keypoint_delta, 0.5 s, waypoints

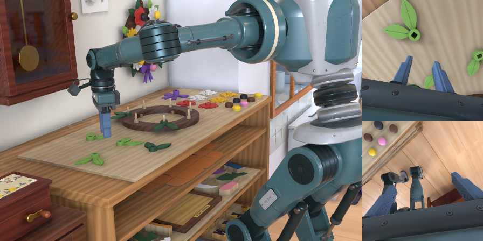R 415 219 1820, 0 100 0, 82 0 57, 110. L -233 416 1339, -1 100 0, -32 0 95, 40. Base. Camera 492, -1 28 96, 100 4 0

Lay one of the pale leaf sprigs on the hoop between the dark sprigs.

R500501500500499500500499500 L468523459503499500503499500
